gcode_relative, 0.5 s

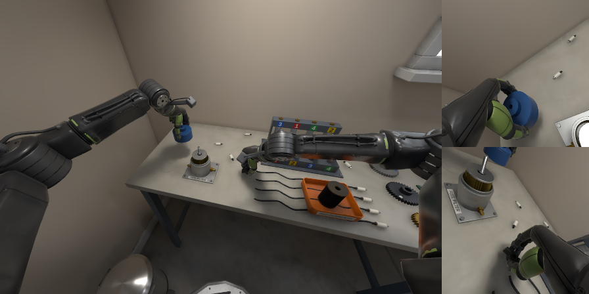R 482 -157 893, -1 0 -100, 97 24 -1, 14, tips 16 29 124, 24 58 125, 7 59 125, -10 42 56, -22 41 51. L 648 99 983, 0 0 -100, -97 23 0, 72, tips 15 -5 125, 24 -91 126, 6 -92 125, -10 -42 56, -22 -42 51. Base. Head -6 40. Camera 108 -10 1337, 76 -8 -65, -10 -99 0

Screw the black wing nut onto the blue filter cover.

T1 G91 G1 X-0.3 Y-1.7 Z0.7 A-0.1 B0.2 C0.6 S0.3
T2 G91 G1 X-75.0 Y-44.9 Z72.0 A0.0 B0.0 C0.0 S57.3
